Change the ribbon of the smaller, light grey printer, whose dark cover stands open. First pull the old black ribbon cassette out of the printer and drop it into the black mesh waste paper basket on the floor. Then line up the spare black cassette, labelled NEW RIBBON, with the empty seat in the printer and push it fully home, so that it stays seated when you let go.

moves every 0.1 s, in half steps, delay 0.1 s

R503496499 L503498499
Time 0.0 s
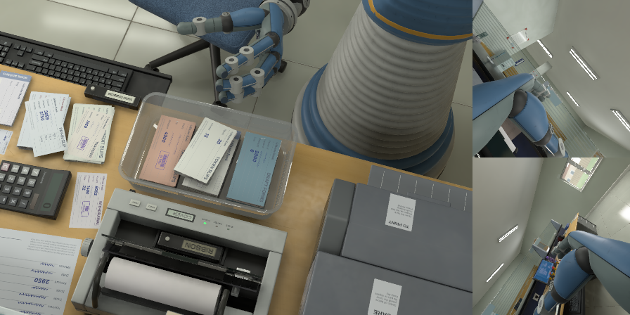C562 R481812651482492402402497518154t526483696i537667699m507668700r478668694e585744745 L489780458411485458455531584153t526517696i537333699m507332700r478331694e518714556

Li499500500m500503500
Li496500500m500531498r500517502
Li493500499m501570477r500566490
Li491500499m503586440r502594454
Lm503563432r504581417
Lm503527451r504538426
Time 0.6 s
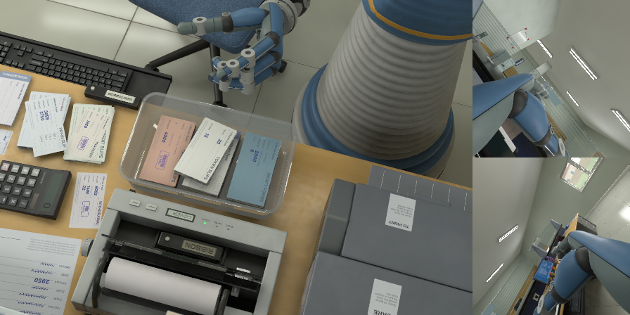C562 R481812651482492402402497518154t526483696i537667699m507668700r478668694e585743746 L489781458411485458455531584117t526518696i529333698m509416659r479416667e518714556

Lr502508459
Lm500502490r500500488
Lm500500493r500500497
hold
L502498497m500500498
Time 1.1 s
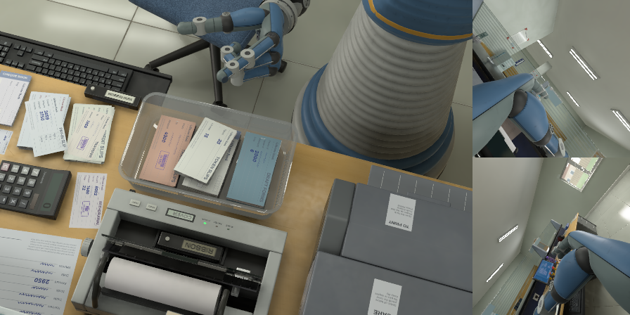C562 R481812651482492402402497518154t526483696i537667699m507668700r478668694e585744746 L489780458411485457455531584110t526518696i527333697m510430621r482436607e518714556

L499502495499502497500
L493508492498502492500
L489516487497504485500
L482522483497506477500
L479528476497508473500
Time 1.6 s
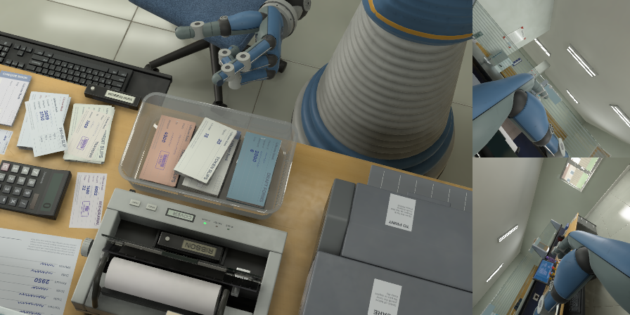C562 R481812651482492402402497518154t526483696i537667699m507668700r478668694e585744746 L487783457409490459458535584110t526518696i527333697m510430620r482436607e517715555

L474534473496508467500
L470540468494508462500
L464544467494510459500
L462544466494510459500
L462544466494510459500
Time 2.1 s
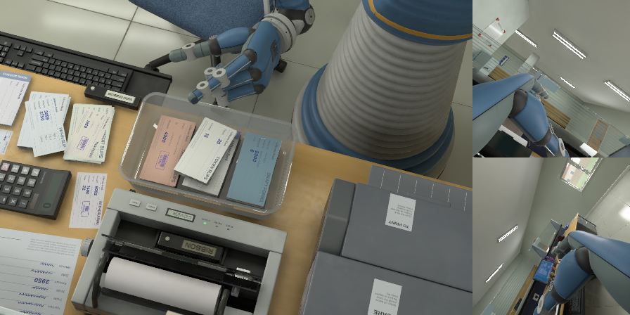C562 R481812651482492402402497518154t526483696i537667699m507668700r478668694e585743746 L479793451407513467477547585110t526518696i527333697m510430620r482436607e515719552

L464544467493508457500
L461544468493508457500
L461544468493508457500
L459542467492508458500e501496498
L459542467492508458500e501496498
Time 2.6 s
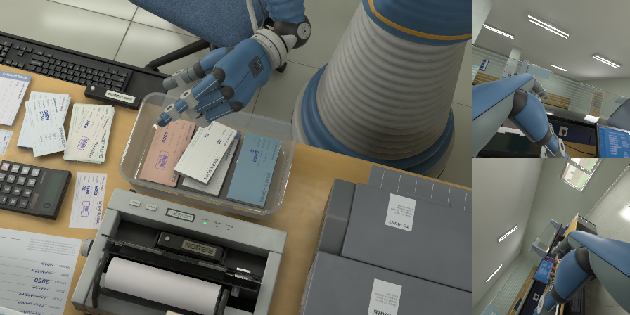C562 R481812651482492402402497518154t526483696i537667699m507668700r478668694e585743746 L470806444413541473501556583110t527518696i527333697m510430620r482436607e513719548

L458544469492510458500e500496500
L461542468492510458500e500496496
L468542467491512460500e497502494
L476542465490512462500
L485542466488516465500
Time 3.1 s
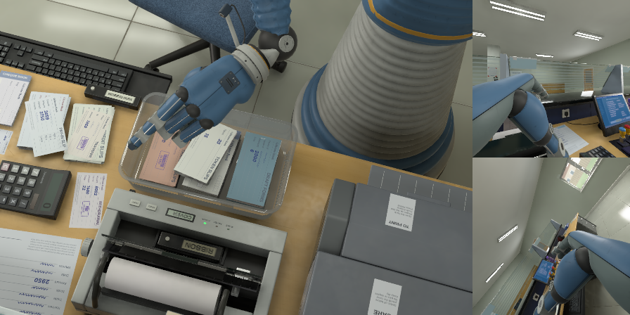C562 R481812651482492402402497518154t526483696i537667699m507668700r478668694e585744746 L461818437428566478528556578110t527518696i527333697m510430620r482436607e513719545

L493540464484520468500
L504540461483522469500
L514538460482526471500
L521538459483526474500
L525538461482528476500
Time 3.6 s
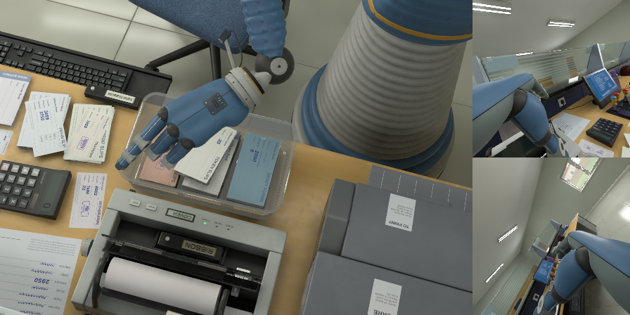C562 R481812651482492402402497518154t526483696i537667699m507668700r478668694e585743746 L461829428443580481554554564110t527518696i527333697m510430620r482436607e509725536

L526540460482528476500e482566459
L523538460482530476500e484568460
L523538460483530474500e487568458
L525538461484530477500e489566459
L527540462484528477500
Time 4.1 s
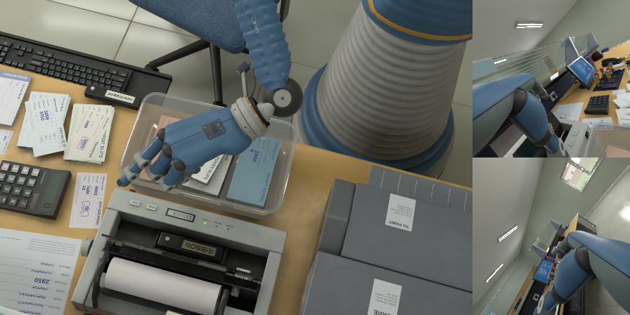C562 R480812651482492402402497518154t526483696i537667699m507668700r478668694e585743746 L467839419456588482578547541110t527518696i527333697m510430620r482436607e505738525

L527540462484528477500
L524538463482528476500
L524538463482530476500
L524540463482530476500
L525540461482528476500
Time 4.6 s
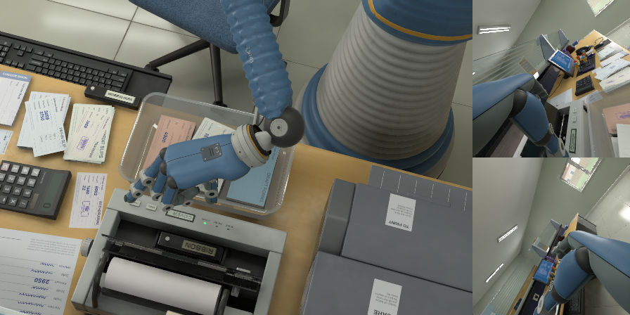C562 R481812651482492402402497518154t526483696i537667699m507668700r478668694e585744746 L472850410470593479593534515110t527518696i527333697m510430620r482436607e504752516

L524542463482528476500e505570475
L526540464482528476500e507568476
L525538466484528477500e509566477
L524536467484526479500e510560476
L519532472486524480500
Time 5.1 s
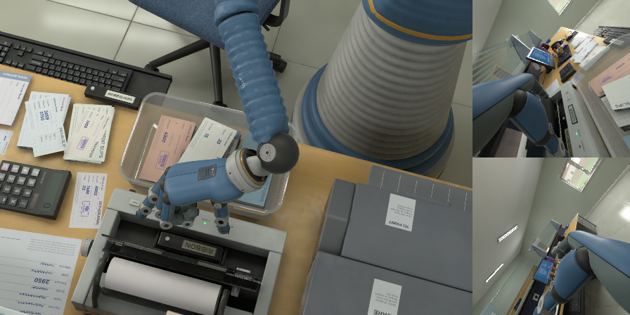C562 R481812651482492402402497518154t526483696i537667699m507668700r478668694e585743746 L478860401483595472598514489110t527518696i527333697m510430620r482436607e505766508

L516526477488518484500
L513518482491514488500
L512510488492510493500
L508506493495506497500
hold
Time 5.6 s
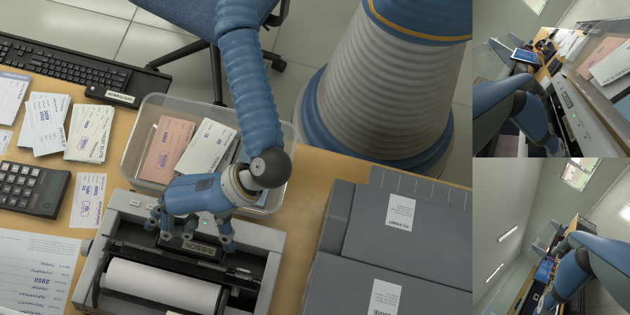C562 R481812651482492402402497518154t526483696i537667699m507668700r478668694e585744746 L481866396490594467597502475110t527518696i527333697m510430620r482436607e507775504

hold
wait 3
L503494502
L503490502
hold
L503492502
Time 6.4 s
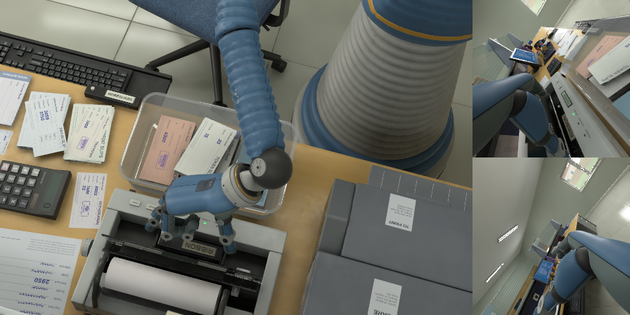C562 R481812651482492402402497518154t526483696i537667699m507668700r478668694e585744746 L481866396489593466597502475110t527518696i527333697m510430620r482436607e507775504

hold
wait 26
L502502501
L502510501
L502522501498502499500
L503530499
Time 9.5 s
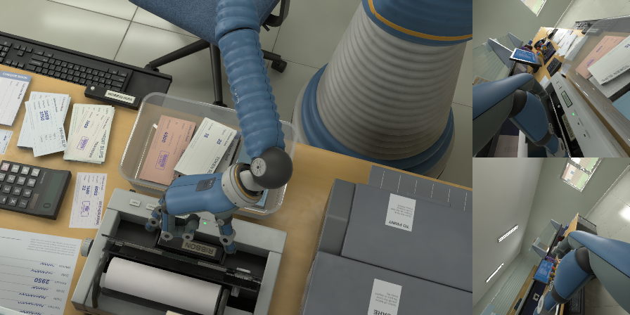C562 R481812651482492402402497518154t526483696i537667699m507668700r478668694e585744746 L481867396490594466597502475110t527518696i527333697m510430620r482436607e507776504

L501536498e507530500
L503540499e508532498
L502540501e507530500
L502534501e506524501
L503526499
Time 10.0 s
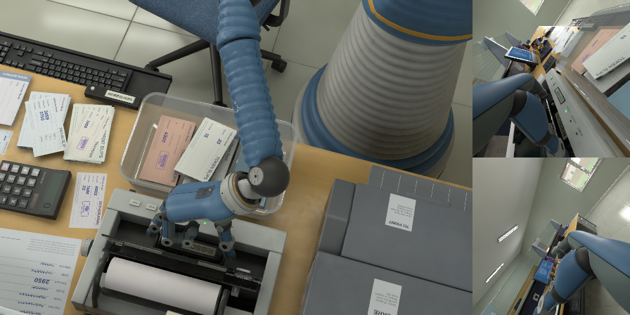C562 R481812651482492402402497518154t526483696i537667699m507668700r478668694e585744746 L481877395490593466597501474110t527518696i527333697m510430620r482436607e509782503

L504520500
L503514502
L503506502
L502500501
hold
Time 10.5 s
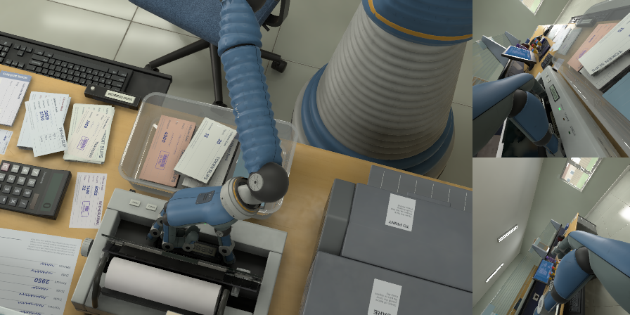C562 R481812651482492402402497518154t526483696i537667699m507668700r478668694e585744746 L481881395490593466597501474110t526518696i527333697m510430620r482436607e509784502

L502498501
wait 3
L503498502
L503500502
hold
L502500501
Lt501499500
hold
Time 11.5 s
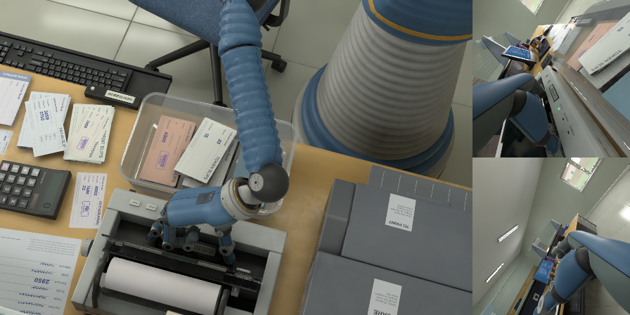C562 R481812651482492402402497518154t526483696i537667699m507668700r478668694e585744746 L481881395490593466597501474111t526518696i526333697m510430620r482436607e509784502

Lt501498501i501501500
hold
Lt500493502i500509503
Lt500490503i500514504m500500498r500500498
Lm500500495r500500495
